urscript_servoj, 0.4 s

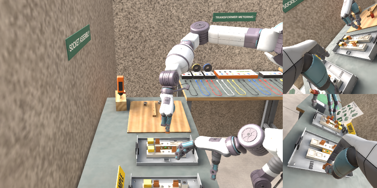R joints 112 32 -114 100 101 -32 -19, 662 35 941, 0 -2 -100, 21 98 -2, 0, tips 21 44 153, 25 69 155, 9 55 80. L joints 62 89 -70 131 25 -26 49, 557 345 971, 31 -4 -95, -84 45 -30, 119, tips 22 14 152, 30 -130 154, 6 -130 154. Torso joints 514. Base. Camera 698 1068 1592, 8 -91 -41, -100 -9 -1
servoj([1.9520, 0.5633, -1.9970, 1.7431, 1.7596, -0.5634, -0.3299]) # right
rq_move(255) # right
set_thumb([0.021, 0.044, 0.153]) # right
set_index([0.025, 0.069, 0.155]) # right
set_middle([0.009, 0.055, 0.080]) # right
servoj([1.0860, 1.5616, -1.2235, 2.2863, 0.4439, -0.4544, 0.8625]) # left
rq_move(0) # left
set_thumb([0.022, 0.014, 0.152]) # left
set_index([0.030, -0.130, 0.154]) # left
set_middle([0.006, -0.130, 0.154]) # left
set_torso([0.514])
set_base([0.000, 0.000, 0.0000])

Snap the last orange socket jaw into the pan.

servoj([1.8651, 0.4767, -1.9039, 1.6716, 1.9048, -0.6815, -0.6546]) # right
rq_move(254) # right
set_thumb([0.022, 0.049, 0.151]) # right
set_index([0.026, 0.064, 0.153]) # right
servoj([1.0846, 1.5599, -1.2249, 2.2851, 0.4412, -0.4542, 0.8641]) # left
set_base([0.000, 0.000, -0.0003])
